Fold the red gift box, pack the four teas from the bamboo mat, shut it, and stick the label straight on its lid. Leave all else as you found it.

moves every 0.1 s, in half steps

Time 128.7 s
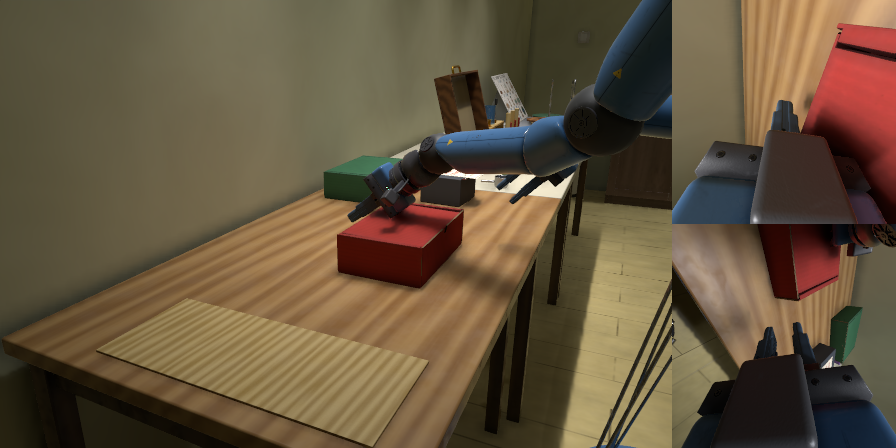C518 R587569509440573533436432536026e702528492 L511583519432563538555578469000e593523433

R490500545497502497500 L499470496
R481500586493506496500 L496434491502496499500
R483494603492506498500 L487426472501490480500
R490486605496504501500 L481444447497484458500
R499480605498502506500 L480454443496484451500
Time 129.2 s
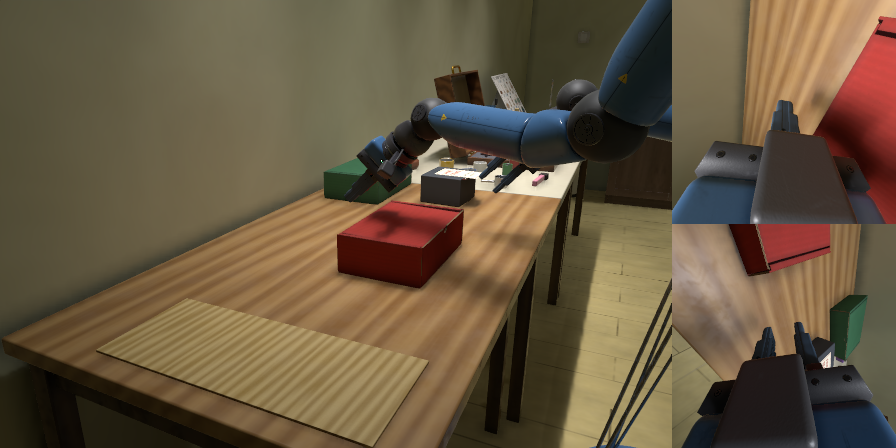C518 R584568530442576531437435541030e691531481 L509570513441573533569568473000e592524430

R504476607502502509500 L481458447496484451500
R513470607504504509500 L485460448496484453500
R520468603506504510500 L486458451497486456500
R525466600510502511500 L486458453497486458500
R532464598511502511500 L485460455496486460500
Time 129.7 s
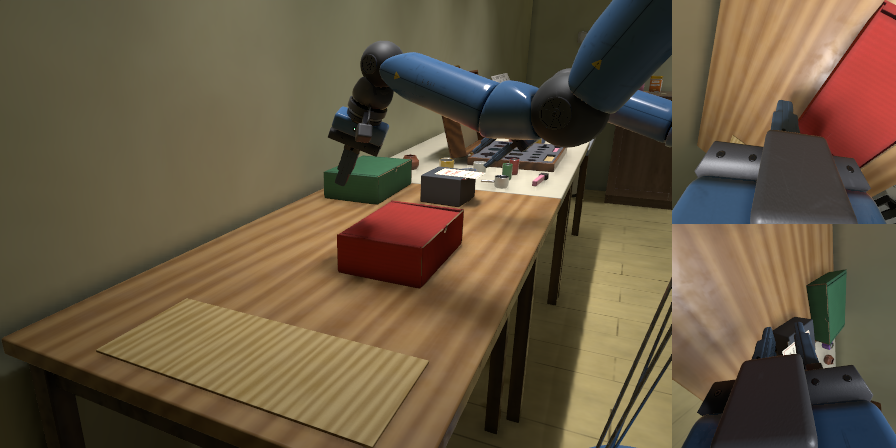C518 R588560559436568535444427540030e678533480 L505558499473593524593532483000e579518431

R541462596514504510500 L487462457496486462500
R545462589516504510500 L488466460497488464500
R538468568512504507500 L492472469497490472500
R528476549509504505500 L494480478499494481500
R517486529505502503500 L497486487499496487500
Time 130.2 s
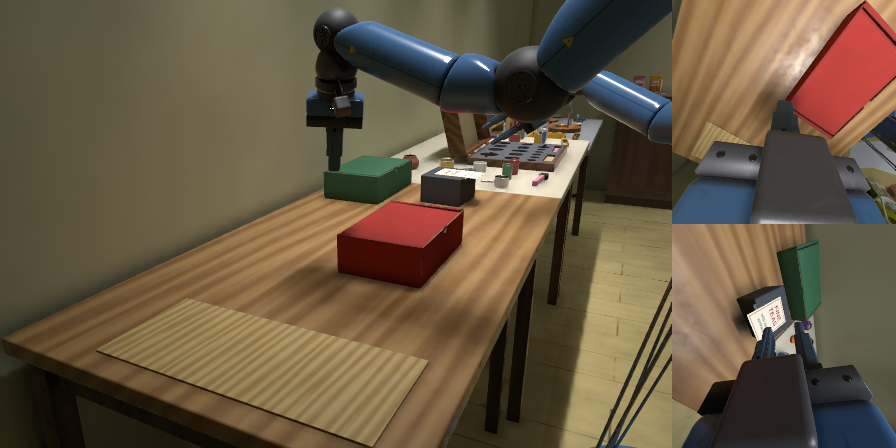C518 R598551580432559544451419533030e672534484 L502550490498598521600504492000e567510432

R508492515 L500494492
R503496505502500501500 L499496498
R501498502 L498498499500500500500
L500500500
hold
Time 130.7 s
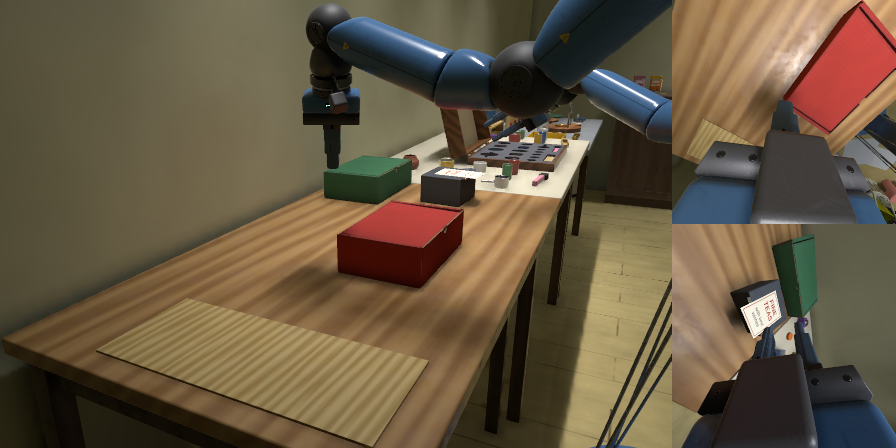C518 R599550583431557545452418531030e671534485 L502549489501598521600501493000e565509432

hold
hold
R501500498
hold
R501498498
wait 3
